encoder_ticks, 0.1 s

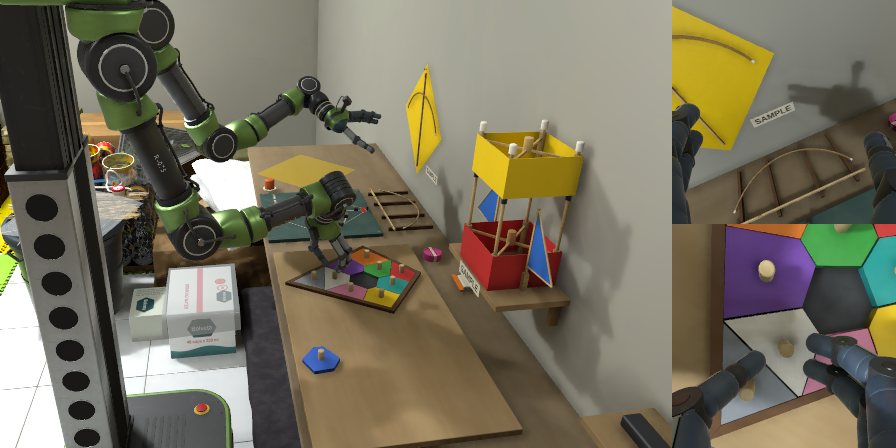R joints -18 11 90 33 -104 66, 522 -19 69, 26 4 -97, 70 -70 16, 31, tips 0 -24 145, 12 26 146, -12 23 146. L joints 30 22 90 60 -95 19, 708 376 283, 92 -17 -35, -30 -88 -36, 126, tips 0 75 145, 12 -74 147, -12 -74 147. Torso joints 665. Base. Camera 264 -1363 866, 17 88 -45, 98 -18 3
1840,2178,3070,2429,861,2796,31,0,-24,145,12,26,146,-12,23,146,2390,2301,3070,2732,962,2260,126,0,75,145,12,-74,147,-12,-74,147,665,0,0,2048

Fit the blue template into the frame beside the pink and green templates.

1858,2156,3130,2426,846,2843,35,0,-27,145,12,25,146,-12,25,146,2390,2301,3071,2732,962,2260,126,0,75,145,12,-74,147,-12,-74,147,664,0,0,2048
